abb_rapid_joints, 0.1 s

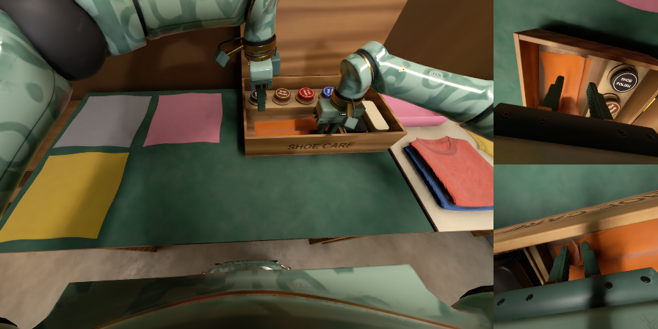R joints 93 51 -83 101 -133 108 16, 538 -264 791, -1 0 -100, 0 100 0, 20. L joints 118 -3 -104 60 -98 95 -60, 587 -61 888, -2 -10 -99, 100 -2 -1, 39. Torso joints 184. Base. Head -3 60. Camera 206 -3 1198, 50 -2 -87, -5 -100 0
T_ROB_R: MoveAbsJ [92.6,50.8,-83.0,101.3,-132.9,107.7,15.6], vmax, fine, tool0;
T_ROB_R: g_MoveTo 20.4;
T_ROB_L: MoveAbsJ [117.9,-3.0,-103.5,59.8,-97.5,95.0,-59.9], vmax, fine, tool0;
T_ROB_L: g_MoveTo 38.6;
Set_torso [183.8];
Set_base [0.0,0.0,0.0];
Set_head [-2.7,60.1];

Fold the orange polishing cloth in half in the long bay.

T_ROB_R: MoveAbsJ [92.6,50.9,-83.0,101.4,-132.9,107.8,15.6], vmax, fine, tool0;
T_ROB_R: g_MoveTo 44.4;
Set_base [0.0,0.2,0.0];
Set_head [-2.7,60.0];
